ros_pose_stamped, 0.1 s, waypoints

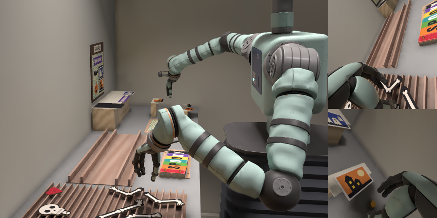R 412 -702 115, 0 0 -100, 18 -98 0, 37, tips 13 14 105, 20 64 105, 5 64 105. L 407 238 85, 1 0 -100, -78 62 -1, 32, tips 13 -17 104, 20 -62 105, 6 -62 105. Base. Camera 289 1142 505, 8 -97 -25, -100 -9 2
right_pose: {position: {x: 0.4124, y: -0.7015, z: 0.1148}, orientation: {x: 0.996, y: 0.090, z: 0.001, w: 0.000}}
right_gripper: {position: 0.0374}
right_thumb: {thumb_x: 0.0126, thumb_y: 0.0142, thumb_z: 0.1045}
right_index: {index_x: 0.0197, index_y: 0.0640, index_z: 0.1053}
right_middle: {middle_x: 0.0050, middle_y: 0.0644, middle_z: 0.1049}
left_pose: {position: {x: 0.4069, y: 0.2375, z: 0.0845}, orientation: {x: -0.436, y: 0.900, z: -0.003, w: 0.005}}
left_gripper: {position: 0.0323}
left_thumb: {thumb_x: 0.0129, thumb_y: -0.0170, thumb_z: 0.1044}
left_index: {index_x: 0.0197, index_y: -0.0616, index_z: 0.1052}
left_middle: {middle_x: 0.0055, middle_y: -0.0622, middle_z: 0.1053}
base: {forward: 0.0000, left: 0.0000, turn_left: 0.000}

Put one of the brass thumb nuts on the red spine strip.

right_pose: {position: {x: 0.4110, y: -0.7036, z: 0.1138}, orientation: {x: 0.996, y: 0.090, z: 0.001, w: -0.001}}
right_gripper: {position: 0.0379}
right_thumb: {thumb_x: 0.0126, thumb_y: 0.0137, thumb_z: 0.1045}
right_index: {index_x: 0.0197, index_y: 0.0645, index_z: 0.1053}
right_middle: {middle_x: 0.0050, middle_y: 0.0646, middle_z: 0.1054}
left_pose: {position: {x: 0.4056, y: 0.2355, z: 0.0858}, orientation: {x: -0.441, y: 0.897, z: -0.003, w: 0.001}}
left_thumb: {thumb_x: 0.0129, thumb_y: -0.0171, thumb_z: 0.1045}
left_index: {index_x: 0.0197, index_y: -0.0616, index_z: 0.1053}
left_middle: {middle_x: 0.0055, middle_y: -0.0613, middle_z: 0.1051}
base: {forward: -0.0100, left: -0.0206, turn_left: -0.002}
